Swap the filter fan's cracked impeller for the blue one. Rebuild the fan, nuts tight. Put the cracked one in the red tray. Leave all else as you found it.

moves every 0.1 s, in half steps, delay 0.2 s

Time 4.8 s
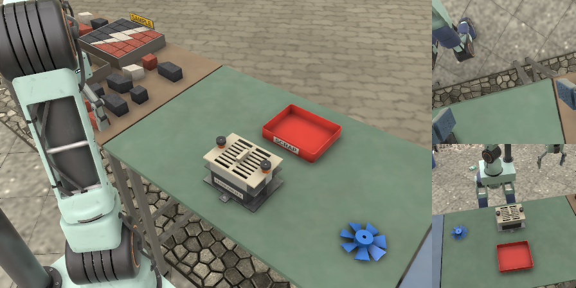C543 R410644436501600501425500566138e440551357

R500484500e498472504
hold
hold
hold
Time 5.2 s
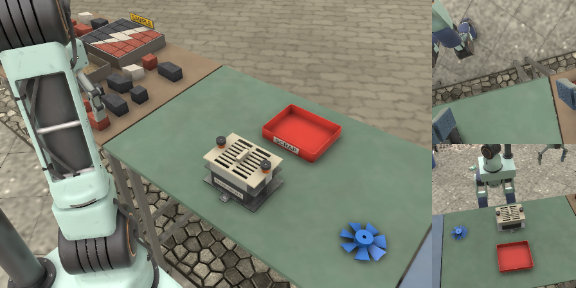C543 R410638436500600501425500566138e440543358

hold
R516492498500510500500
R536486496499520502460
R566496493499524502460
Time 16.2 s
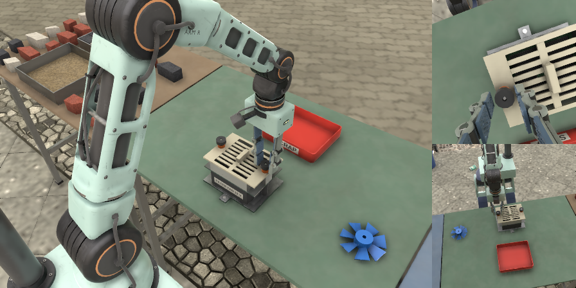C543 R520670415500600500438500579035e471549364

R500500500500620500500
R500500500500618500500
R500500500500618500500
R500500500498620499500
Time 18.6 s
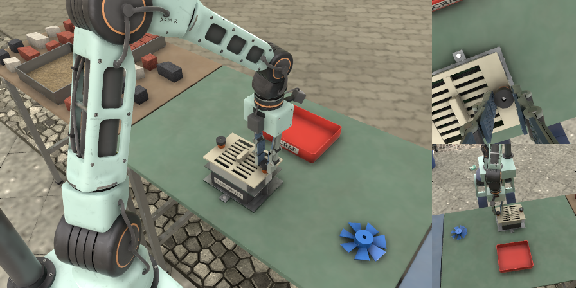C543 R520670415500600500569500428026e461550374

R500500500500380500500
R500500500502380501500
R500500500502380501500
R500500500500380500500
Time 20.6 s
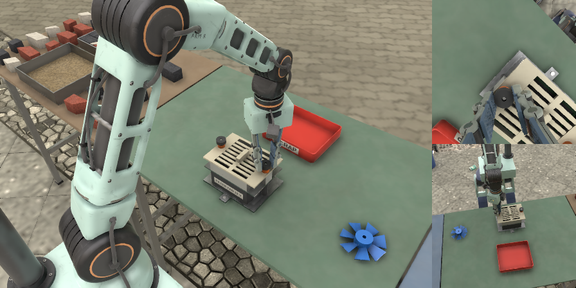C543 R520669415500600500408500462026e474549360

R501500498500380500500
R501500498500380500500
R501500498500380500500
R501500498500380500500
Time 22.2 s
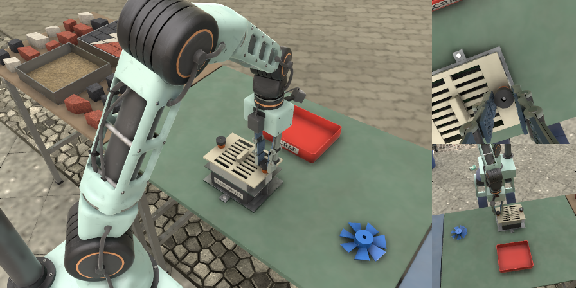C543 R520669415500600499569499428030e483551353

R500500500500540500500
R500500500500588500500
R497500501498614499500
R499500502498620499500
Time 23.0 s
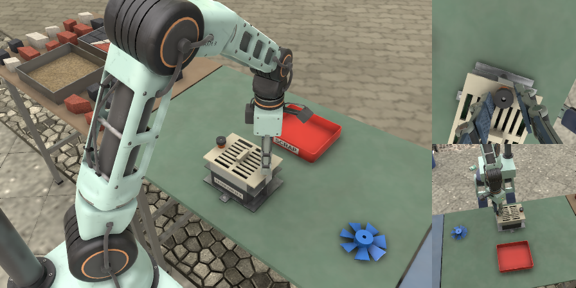C543 R520669415500600500476500403035e478550357

R500500500499618502500
R500500500499618502500
R500500500498620499500
R500500500498620499500
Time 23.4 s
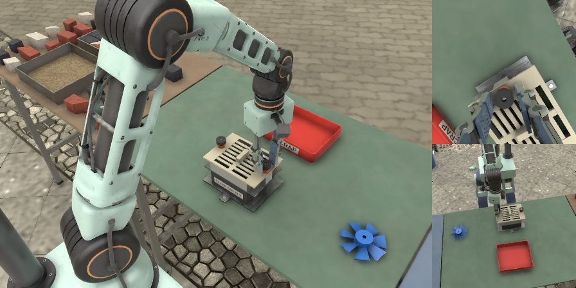C543 R520669415500600500409500458035e475549360

R500500500500620500500
R500500500500620500500
R500500500500620500500
R500500500500618500500
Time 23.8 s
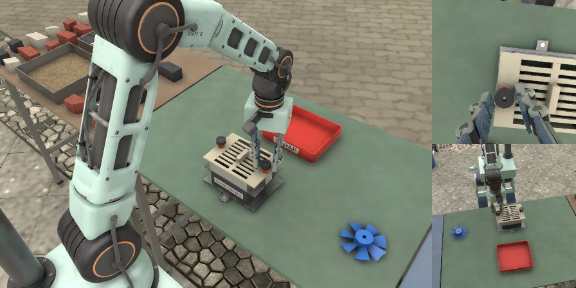C543 R520669415500600500410500544035e472549362

R500500500500618500500
R500500500500620500500
R500500500499620502500
R500500500499620502500
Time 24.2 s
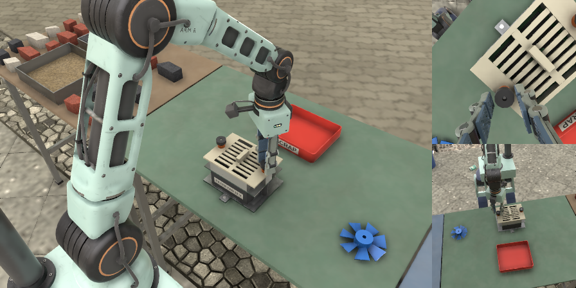C543 R520669415500600500479500598035e469549365

R500500500498618499500
R500500500498618499500
R499500502500618500500
R500500500500618500500
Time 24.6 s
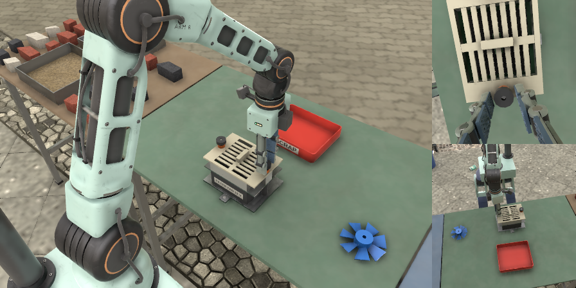C543 R520669415500600500563500577035e467549368

R500500500500620500500
R500500500500620500500
R500500500498620499500
R500500500498616499500
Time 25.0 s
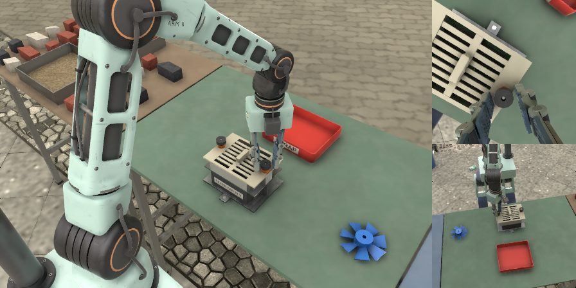C543 R520669415500600500600500499035e464550371

R499500502500578500500
R500500500500532500500
hold
hold
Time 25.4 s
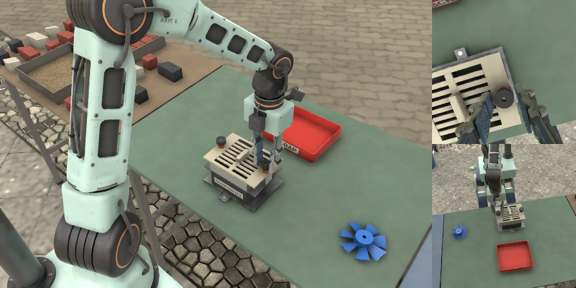C543 R520669415500600500570500429035e461550374

R499500502500498500482
hold
hold
hold
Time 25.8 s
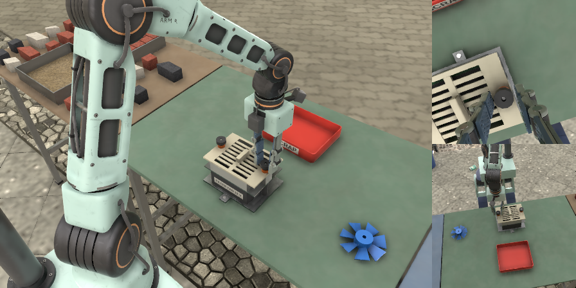C543 R520669415500600500568500427033e461550374

hold
hold
R500500500500498500500
R500500500500460500500
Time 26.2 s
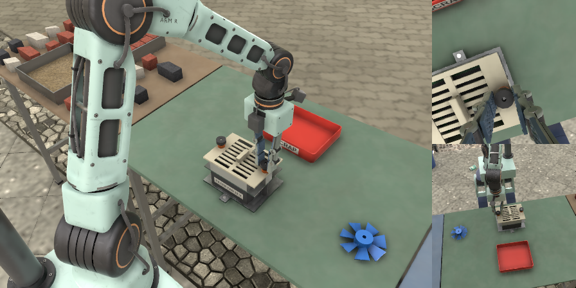C543 R520669415500600500569500427027e461550374

R500500500500412500500
R500500500500388500500
R500500500500380500500
R501500498502380501500
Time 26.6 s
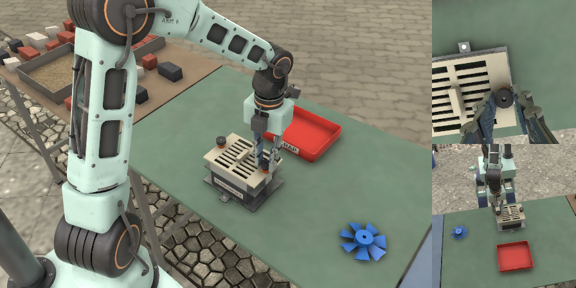C543 R520669415500600500588500452026e462550373

R501500498502382501500
R501500498500380500500
R501500498500380500500
R501500498500382500500
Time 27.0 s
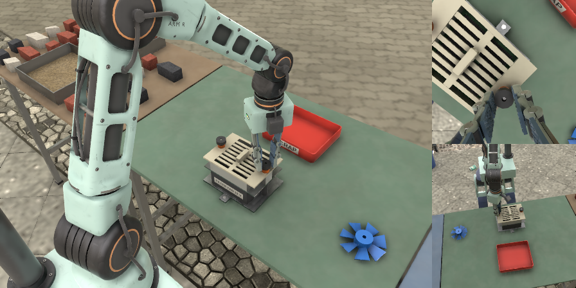C543 R520669415500600500592500538026e465549370

R501500498500380500500
R503500499502380501500
R503500499502382501500
R503500499502380501500
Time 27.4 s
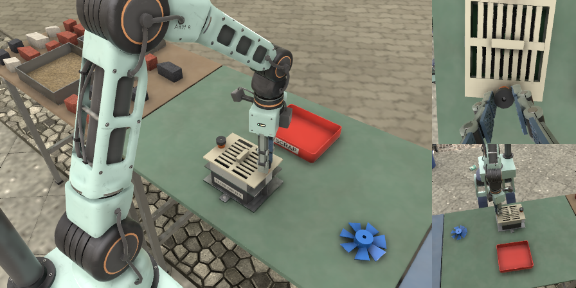C543 R520669415500600500527500596026e468549367

R503500499502380501500
R503500499502380501500
R503500499502380501500
R503500499502382501500
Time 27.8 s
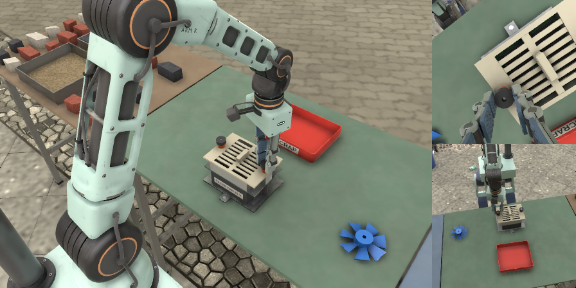C543 R520669415500600500442500581026e471549364

R501500498502382501500
R501500498502382501500
R500500500500380500500
R500500500500378500500
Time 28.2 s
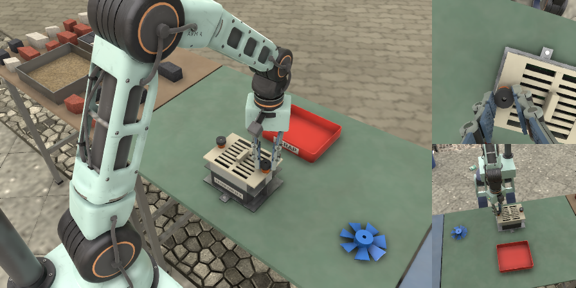C543 R520669415500600500400500506026e473549362

R501500498500378500500
R501500498500380500500
R501500498500382500500e523504481
R501500498500380500500
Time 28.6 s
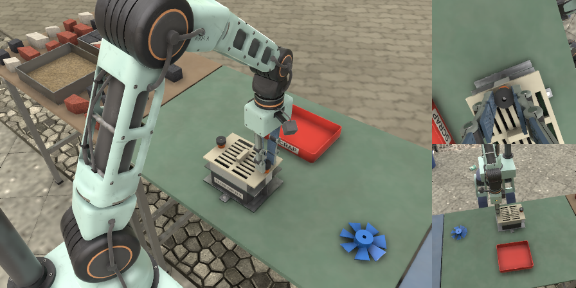C543 R520669415500600500434500425026e476549359

R501500498500380500500
R501500498500380500500
R501500498502384501500
R501500498500422500500
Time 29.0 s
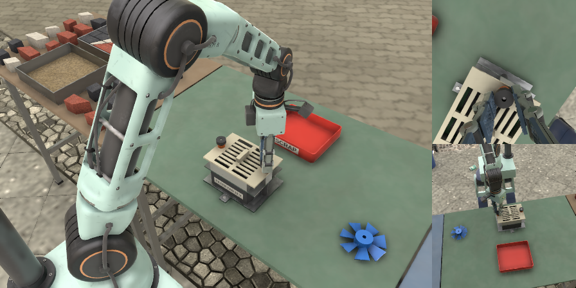C543 R520669416500600500517500402026e480550355

R501500498500468500500
hold
hold
R501500498500502500510
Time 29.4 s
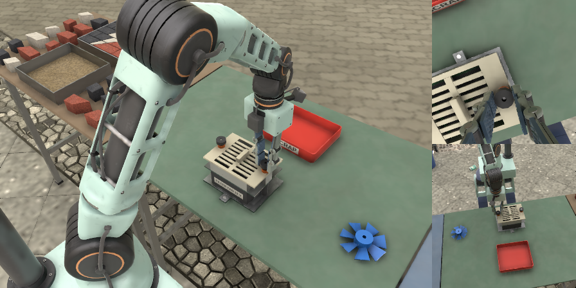C543 R520669416500600500569500427026e483551353

R501500498500502500508
hold
hold
R500500500499504502500
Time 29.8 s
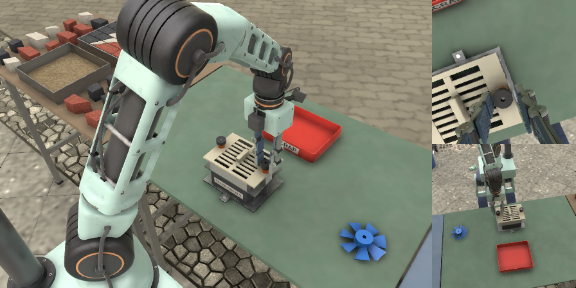C543 R520669415501600500569499427035e483551353

R500500500499540502500
R500500500500588500500
R499500502501614498500
R500500500500620500500
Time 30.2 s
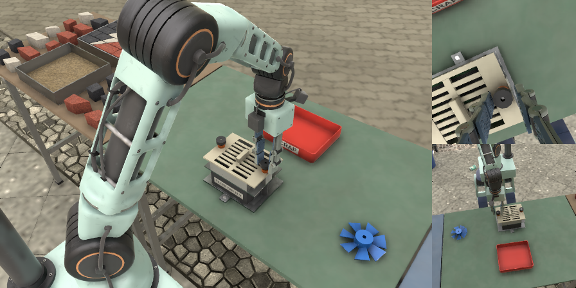C543 R520669415500600499559500420035e483551353

R500500500500618500500
R500500500498620499500
R498500499498620499500
R500500500500618500500
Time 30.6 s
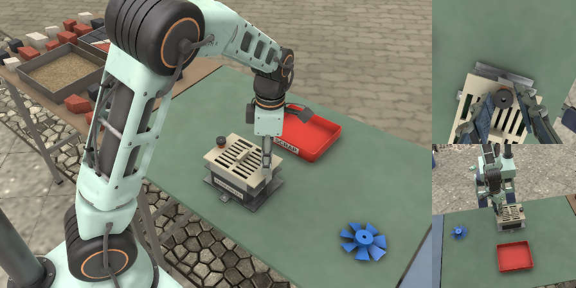C543 R521669415500600500477500403035e478550356

R500500500500618500500
R500500500499618502500
R499500502499620502500
R500500500498620499500
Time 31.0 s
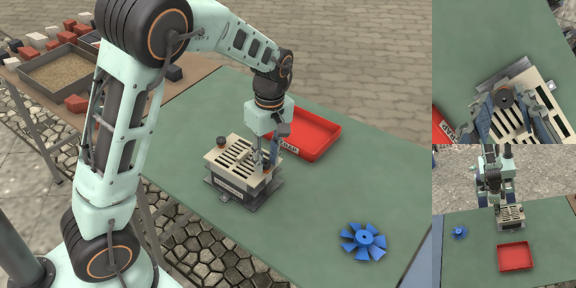C543 R520669415500600500409500458035e475549360

R500500500498618499500
R500500500500618500500
R500500500500620500500
R500500500500620500500
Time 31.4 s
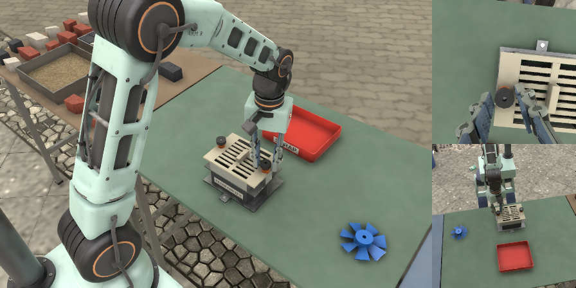C543 R520669415500600500410500544035e472549362

R500500500498620499500
R500500500500620500500
R500500500500620500500
R500500500500618500500
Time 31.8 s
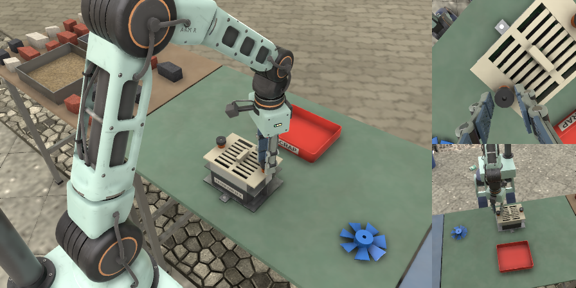C543 R520669415500600500479500598035e470549365

R499500502500618500500
R500500500500620500500
R500500500500620500500
R500500500500618500500
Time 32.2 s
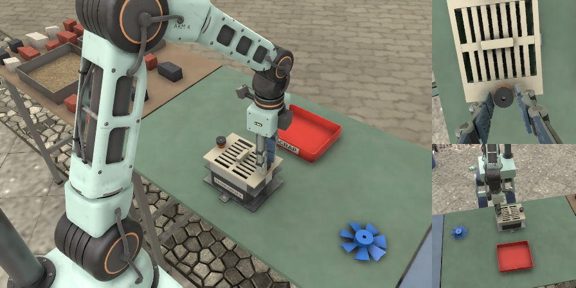C543 R520669415500600500563500578035e467549368

R500500500500618500500
R500500500498620499500
R500500500499620502500
R499500502500616500500
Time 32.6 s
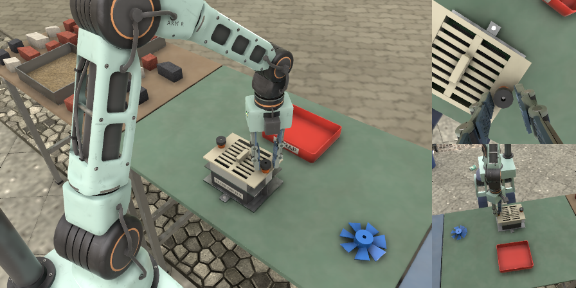C543 R520669415500600500600500499035e464549371

R500500500500578500500
R500500500500530500500
hold
hold
